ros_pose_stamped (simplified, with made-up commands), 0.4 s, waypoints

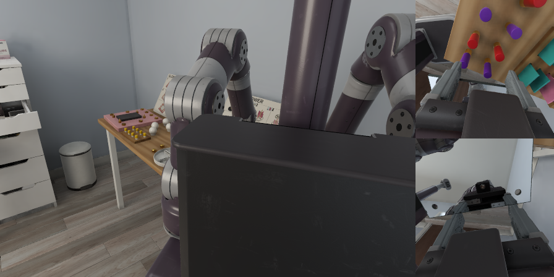R 329 -83 121, 2 8 -100, 96 -27 0, 80. L 392 136 124, -2 -8 -100, 96 -27 0, 80. Base. Camera -367 10 600, 87 30 -40, 33 -94 1
right_pose: {position: {x: 0.3288, y: -0.0830, z: 0.1210}, orientation: {x: -0.796, y: -0.604, z: -0.030, w: 0.025}}
right_gripper: {position: 0.0801}
left_pose: {position: {x: 0.3922, y: 0.1359, z: 0.1242}, orientation: {x: 0.796, y: 0.604, z: -0.032, w: 0.026}}
left_gripper: {position: 0.0802}
base: {forward: 0.0000, left: 0.0000, turn_left: 0.000}

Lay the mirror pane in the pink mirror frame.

right_pose: {position: {x: 0.3335, y: -0.0761, z: 0.1234}, orientation: {x: -0.797, y: -0.601, z: -0.041, w: 0.030}}
right_gripper: {position: 0.0800}
left_pose: {position: {x: 0.3889, y: 0.1301, z: 0.1238}, orientation: {x: 0.796, y: 0.604, z: -0.041, w: 0.031}}
left_gripper: {position: 0.0800}
base: {forward: -0.0001, left: 0.0171, turn_left: 0.030}
